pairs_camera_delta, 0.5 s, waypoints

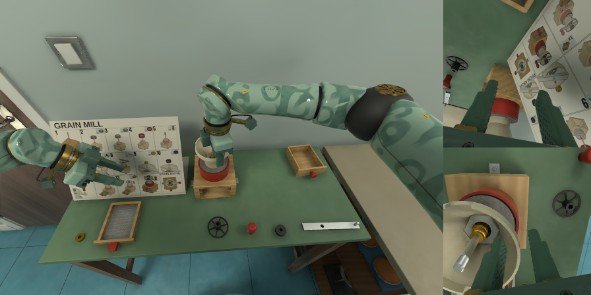R -11 32 542, -1 68 73, 30 70 -64, 27. L -310 83 541, 56 41 72, -32 -69 65, 44. Base. Camera 1438, 0 -68 -73

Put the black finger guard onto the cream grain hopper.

R: position x=+1 y=+0 z=-22 rotation rx=+0.1 ry=+0.0 rz=+0.1 | L: position x=+0 y=+0 z=+0 | base forward=+0 left=+0 turn_left=+0.0
